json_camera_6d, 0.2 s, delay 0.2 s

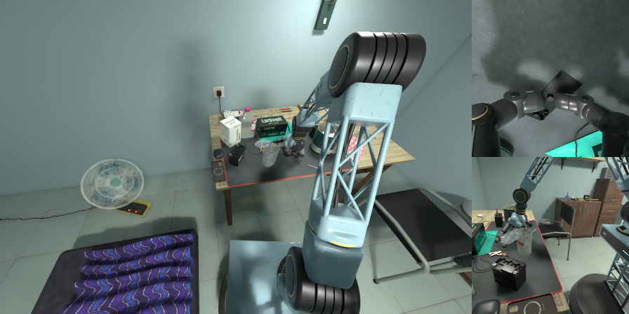R 349 -21 1009, 9 51 86, -82 -44 35, 10, tips 0 -18 158, 30 125 157, 0 15 160, -30 125 157. Base. Head 2 48. Camera 1496, 0 -67 -74
{"arm": {"position": [0.349, -0.021, 1.009], "rotation": [-0.558, 0.739, -0.377, -0.824, -0.444, 0.351], "gripper": 0.010, "thumb": [0.000, -0.018, 0.158], "index": [0.030, 0.125, 0.157], "middle": [0.000, 0.015, 0.160], "ring": [-0.030, 0.125, 0.157]}, "base": [0.000, 0.000, 0.000], "head": [0.034, 0.839]}

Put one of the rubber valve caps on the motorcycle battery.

{"arm": {"position": [0.350, -0.021, 1.010], "rotation": [-0.557, 0.740, -0.377, -0.825, -0.442, 0.352], "gripper": 0.007, "thumb": [0.000, -0.015, 0.158], "index": [0.030, 0.125, 0.157], "middle": [0.000, 0.014, 0.160], "ring": [-0.030, 0.125, 0.157]}, "base": [0.000, 0.000, 0.000], "head": [0.035, 0.839]}
